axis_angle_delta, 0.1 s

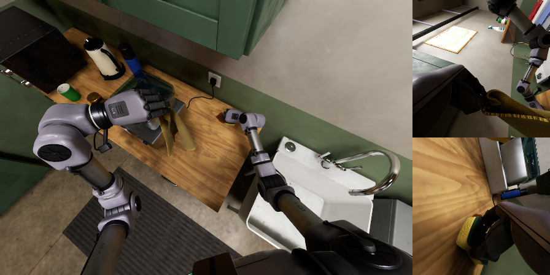R 622 -269 927, 52 -18 -84, 39 92 4, 46, tips 15 14 125, 23 75 125, 5 74 126, -13 67 122, -32 68 109. L 476 52 1358, 45 -66 -60, 36 75 -55, 0, tips 14 -43 122, 21 -56 126, 5 -55 126, -11 -47 122, -28 -49 110. Base. Camera 216 -14 1712, 37 -9 -92, -24 -97 0

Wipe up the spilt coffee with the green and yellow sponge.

right position: 1.7 1.4 -0.1; rotation: 0.24 -0.97 -0.07 0.1; gripper: 3.1; thumb: 0.1 0.6 0.0; index: 0.0 -0.3 0.0; middle: 0.0 -0.3 -0.1; ring: 0.0 0.0 0.0; little: 0.0 0.0 0.0
left position: 0.0 0.0 0.0; thumb: 0.8 -4.0 -2.7; index: -0.2 3.0 -1.5; middle: 0.0 1.7 -0.9; ring: 0.0 0.0 0.0; little: 0.0 0.0 0.0
